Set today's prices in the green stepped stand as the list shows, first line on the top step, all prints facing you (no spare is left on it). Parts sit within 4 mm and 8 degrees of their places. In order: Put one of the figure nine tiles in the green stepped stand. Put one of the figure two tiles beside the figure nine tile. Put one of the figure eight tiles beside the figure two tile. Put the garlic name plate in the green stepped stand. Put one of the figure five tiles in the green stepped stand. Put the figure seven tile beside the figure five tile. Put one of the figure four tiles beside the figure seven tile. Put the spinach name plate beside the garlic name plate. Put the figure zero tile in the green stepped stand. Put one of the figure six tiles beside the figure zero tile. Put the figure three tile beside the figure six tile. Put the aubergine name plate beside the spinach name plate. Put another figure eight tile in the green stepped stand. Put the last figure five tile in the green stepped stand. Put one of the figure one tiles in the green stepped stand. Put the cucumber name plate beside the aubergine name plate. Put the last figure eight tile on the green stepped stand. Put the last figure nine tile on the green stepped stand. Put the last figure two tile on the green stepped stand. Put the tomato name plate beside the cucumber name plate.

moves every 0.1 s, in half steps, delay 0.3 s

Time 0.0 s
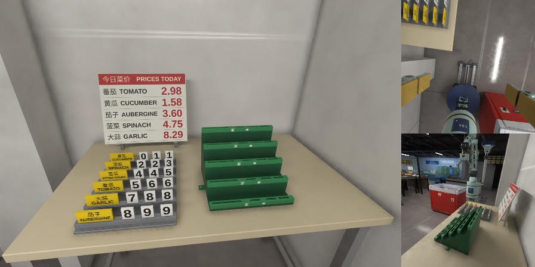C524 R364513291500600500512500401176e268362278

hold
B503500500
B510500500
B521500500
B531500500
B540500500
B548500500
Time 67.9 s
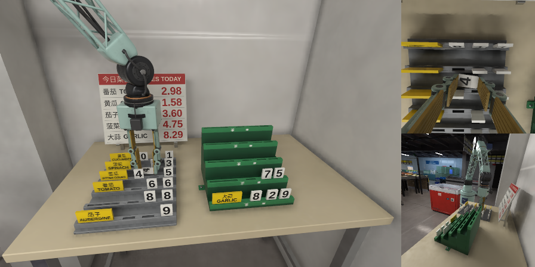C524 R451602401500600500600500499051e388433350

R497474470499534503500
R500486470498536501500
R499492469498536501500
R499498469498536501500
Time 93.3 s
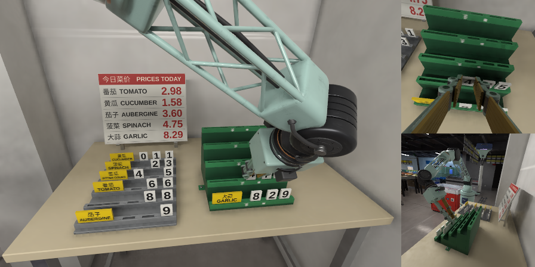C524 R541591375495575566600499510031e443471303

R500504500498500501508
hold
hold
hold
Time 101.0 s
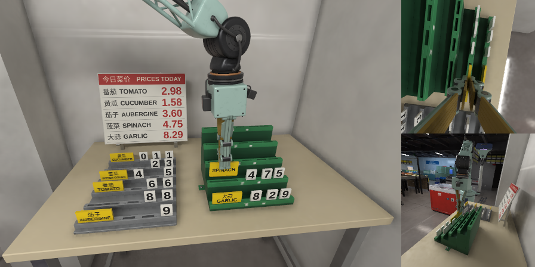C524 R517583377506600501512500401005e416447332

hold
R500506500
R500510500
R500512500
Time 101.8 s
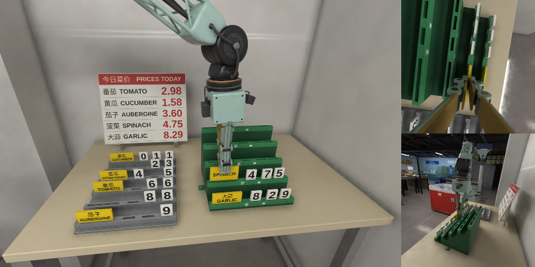C524 R518587377507600501512500401005e417448333

R500510500
R500512500
R500510500
R500508500
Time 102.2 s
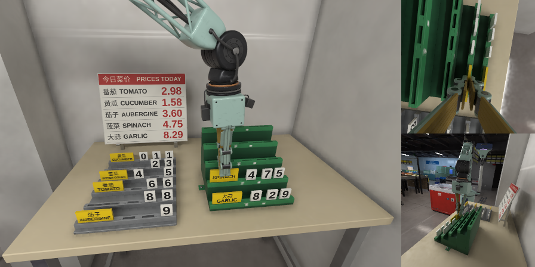C524 R518589377507600501512500401005e417449333

R500504500500500500516
hold
hold
hold
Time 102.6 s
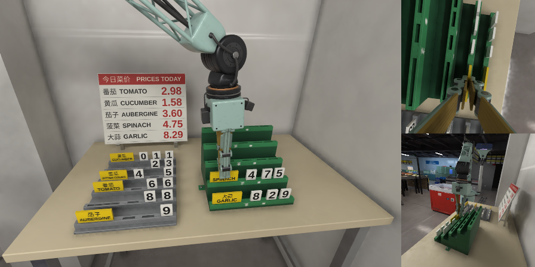C524 R518591377507600501512500401005e418449333

hold
hold
R500480500
R497456502
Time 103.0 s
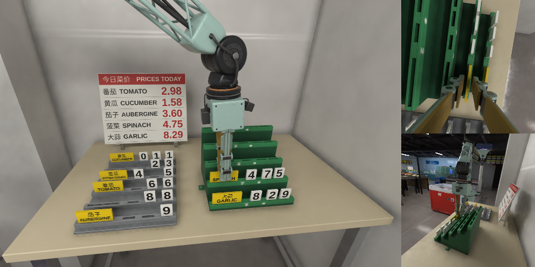C524 R518591377507600501512500401022e418450333

R481434511499500498500
R462430523
R434452539500500496500
R415484549
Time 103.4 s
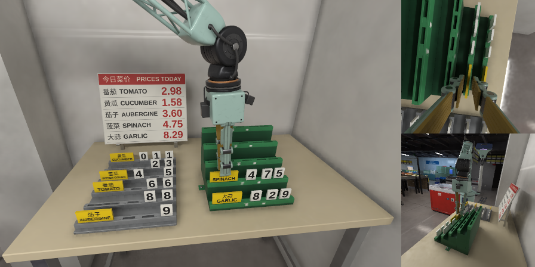C524 R517585377507600501512500401022e416448333

R406506557499500498500
R406512557499500498500
R406512557501500497500
R407514554501500497500
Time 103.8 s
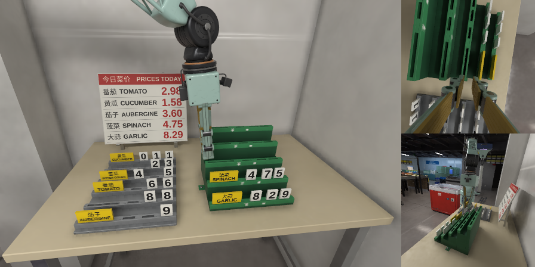C524 R502577387511599501512500401022e404437335

R407514554501500497500
R406514557501500497500
R406512557502500499500
R407514554502498499500
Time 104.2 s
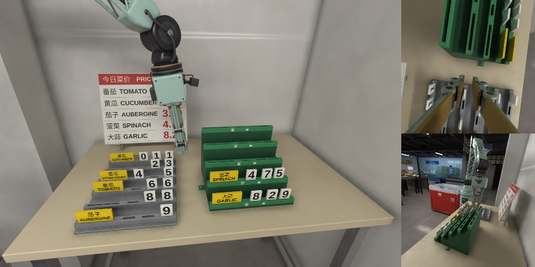C524 R481580399515599501511499401022e391430341

R407514554502498499500
R407516554502500499500
R414532552502500499500
R426548543
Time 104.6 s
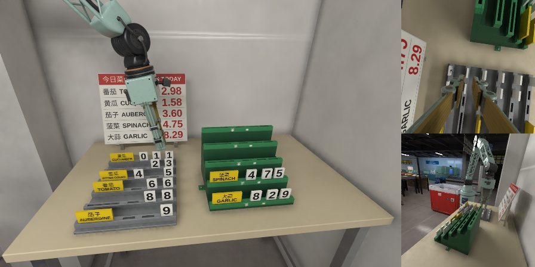C524 R460583411519598502512499401022e379425347

R449560528501500502500
R476562515
R493550504
R498532501
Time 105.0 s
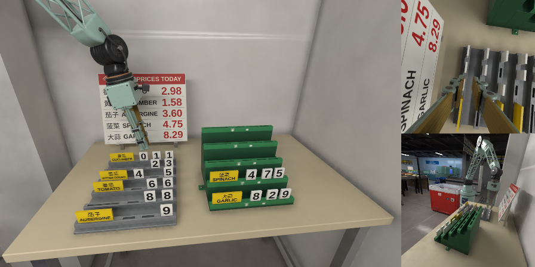C524 R442591422521598502512499401022e370425355

R500514500
hold
R499500498
hold
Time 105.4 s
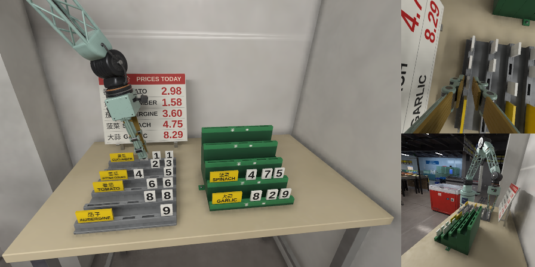C524 R441601423521598502511500401022e372430361

R500500500500500500478
hold
hold
hold
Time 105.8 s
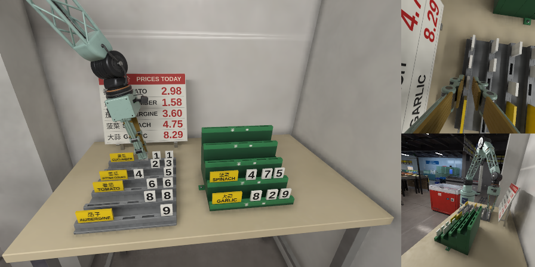C524 R440601423520598502512500401022e373430361

hold
hold
R500498500
R500480500
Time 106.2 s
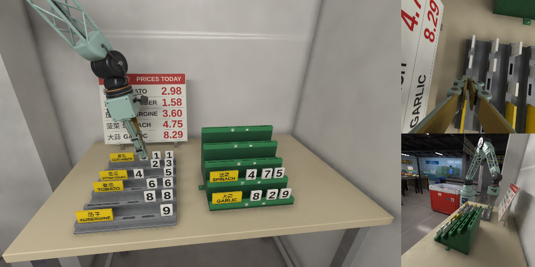C524 R440601423520598502512500401005e373430361

R500458500
R502432499
R507418496
R524412485
R546422472
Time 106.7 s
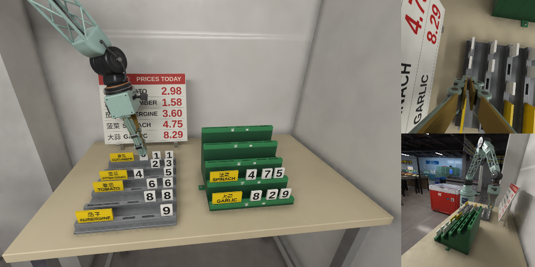C524 R440596423521598503512500401005e371427359

R572450460
R586476450
R593490446
R593492446
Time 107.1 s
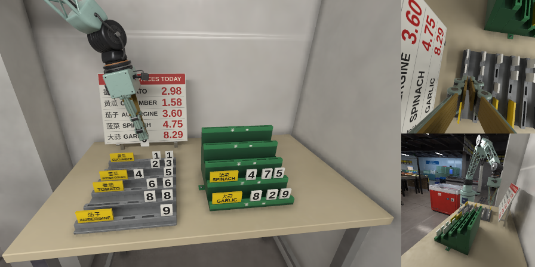C524 R446578419521598503512500401005e367420350

R593494446
R593494446
R592492447
R593494449
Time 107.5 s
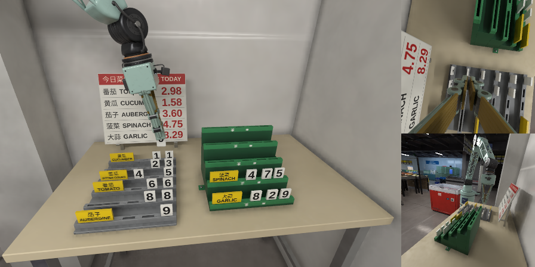C524 R465574408519598503512501401005e377422343

R597494456
R600494465
R602492473
R606494480
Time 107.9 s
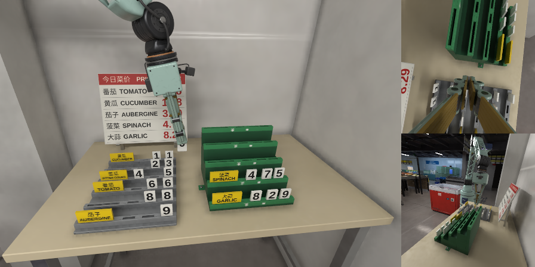C524 R485572397519598503512501401005e387426338

R605494492
R606496501
R607496507
R607494512
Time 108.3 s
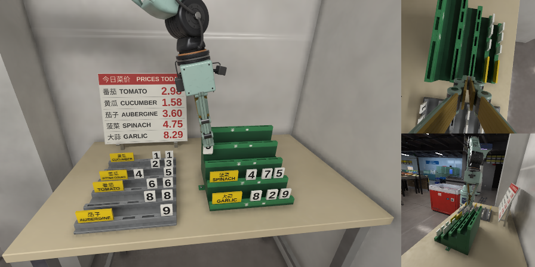C524 R508570390518598502512500401005e400435336

R606494514
R606496514
R604500514
R597506515
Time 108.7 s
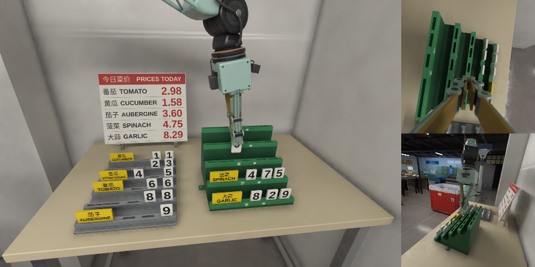C524 R531569391518598502512500401005e416450338

R580518513
R560532510
R535534506
R515528503
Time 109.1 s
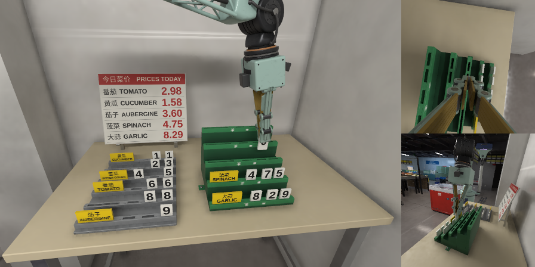C524 R553568394518598502512500401005e431472342

R504514503
hold
hold
hold
